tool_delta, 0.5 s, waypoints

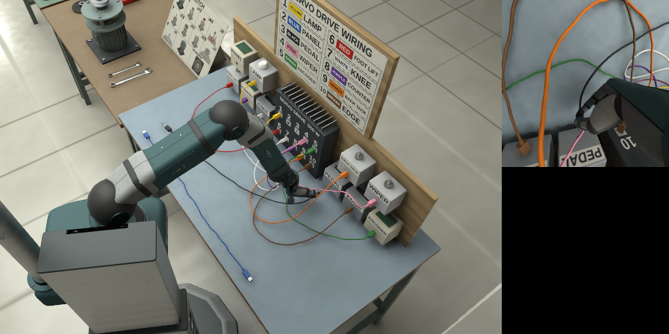R 219 1303 843, 89 46 3, -44 81 38, 4, tips 15 34 124, 16 60 125, 6 45 63. Base. Camera 2158, 0 80 59, 100 0 0

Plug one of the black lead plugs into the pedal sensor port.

R491499512500500500496t501507498i501493498m500500500 B500500500
